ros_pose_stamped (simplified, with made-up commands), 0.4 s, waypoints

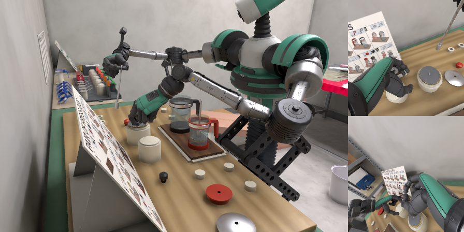R 604 -106 283, -24 92 -31, 97 25 0, 0, tips 17 37 106, 22 52 108, 7 45 63, -10 43 56, -22 42 51. L 568 44 136, 0 -39 -92, -100 0 0, 36, tips 15 -21 124, 24 -72 125, 6 -72 125, -10 -40 66, -21 -39 60. Base. Camera 799 831 466, -38 -85 -36, -92 40 1
right_pose: {position: {x: 0.6045, y: -0.1063, z: 0.2834}, orientation: {x: -0.496, y: -0.640, z: -0.359, w: 0.464}}
right_gripper: {position: 0.0000}
right_thumb: {thumb_x: 0.0174, thumb_y: 0.0369, thumb_z: 0.1060}
right_index: {index_x: 0.0219, index_y: 0.0515, index_z: 0.1081}
right_middle: {middle_x: 0.0067, middle_y: 0.0446, middle_z: 0.0630}
right_ring: {ring_x: -0.0097, ring_y: 0.0431, ring_z: 0.0562}
right_little: {little_x: -0.0218, little_y: 0.0419, little_z: 0.0510}
left_pose: {position: {x: 0.5682, y: 0.0441, z: 0.1355}, orientation: {x: 0.692, y: -0.694, z: 0.139, w: 0.141}}
left_gripper: {position: 0.0357}
left_thumb: {thumb_x: 0.0152, thumb_y: -0.0215, thumb_z: 0.1240}
left_index: {index_x: 0.0237, index_y: -0.0723, index_z: 0.1255}
left_middle: {middle_x: 0.0064, middle_y: -0.0721, middle_z: 0.1250}
left_ring: {ring_x: -0.0098, ring_y: -0.0404, ring_z: 0.0657}
left_little: {little_x: -0.0215, little_y: -0.0391, little_z: 0.0598}
base: {forward: 0.0000, left: 0.0000, turn_left: 0.000}

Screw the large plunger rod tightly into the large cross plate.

right_pose: {position: {x: 0.5753, y: -0.0463, z: 0.2671}, orientation: {x: -0.450, y: -0.673, z: -0.324, w: 0.489}}
right_gripper: {position: 0.0003}
right_thumb: {thumb_x: 0.0194, thumb_y: 0.0439, thumb_z: 0.1030}
right_index: {index_x: 0.0209, index_y: 0.0435, index_z: 0.1031}
right_middle: {middle_x: 0.0066, middle_y: 0.0446, middle_z: 0.0636}
right_ring: {ring_x: -0.0098, ring_y: 0.0432, ring_z: 0.0565}
right_little: {little_x: -0.0214, little_y: 0.0418, little_z: 0.0514}
left_pose: {position: {x: 0.5681, y: 0.0447, z: 0.1351}, orientation: {x: 0.692, y: -0.694, z: 0.139, w: 0.141}}
left_gripper: {position: 0.0353}
left_thumb: {thumb_x: 0.0153, thumb_y: -0.0214, thumb_z: 0.1239}
left_ring: {ring_x: -0.0098, ring_y: -0.0399, ring_z: 0.0649}
left_little: {little_x: -0.0213, little_y: -0.0391, little_z: 0.0598}
base: {forward: 0.0000, left: 0.0001, turn_left: 0.000}
